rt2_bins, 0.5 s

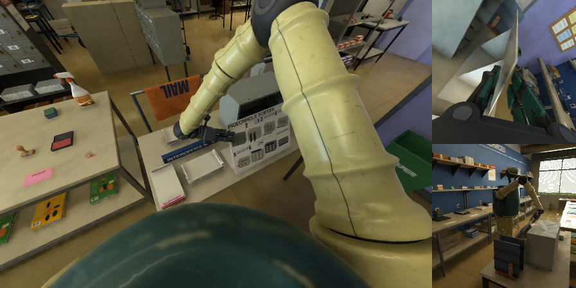R 622 13 213, 33 -85 -41, -70 -51 50, 25. Base. Head 8 51. Camera 125 10 766, 62 8 -78, 14 -99 0

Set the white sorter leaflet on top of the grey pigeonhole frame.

0 137 103 116 128 128 128 198 128 128 128 128 128
